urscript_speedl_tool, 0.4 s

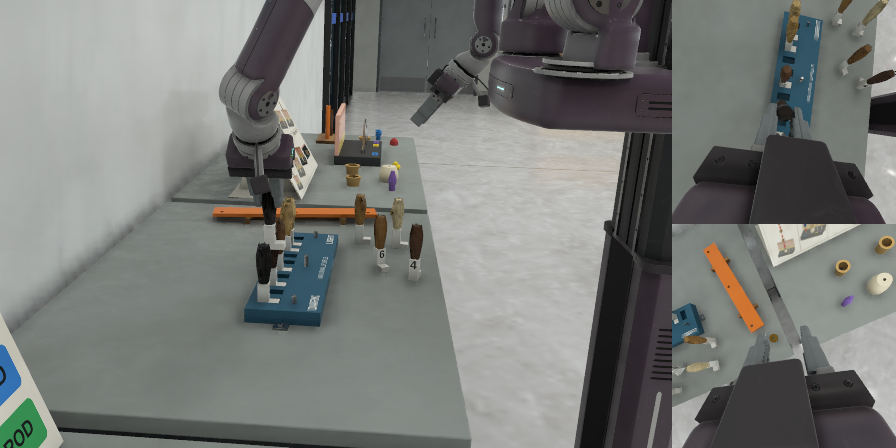R 208 238 1661, -59 79 20, 32 0 95, 46. L -100 288 1083, 6 80 59, 100 -1 -9, 22. Base. Camera 474, 1 29 96, 100 -3 0

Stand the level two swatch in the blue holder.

speedl(in_tool([0.000, 0.000, 0.000, 0.00, 0.00, 0.00]), a=5) # right
rq_move(130) # right
speedl(in_tool([-0.031, 0.000, -0.014, 0.00, 0.00, 0.00]), a=5) # left
rq_move(222) # left
set_base([0.000, 0.000, 0.000])
